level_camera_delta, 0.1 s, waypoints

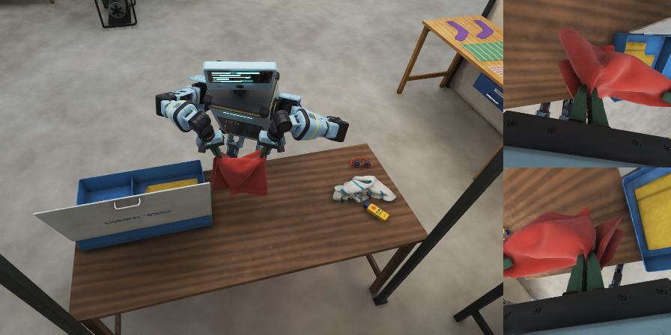R -117 1096 1028, 33 94 1, -94 33 -5, 3. L 81 1097 1036, -32 95 -1, -95 -32 -5, 4. Base. Camera 1488, 2 75 66, 100 -3 0

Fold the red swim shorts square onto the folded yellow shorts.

R492498497501504500498 L492497492499503500498 B500500500
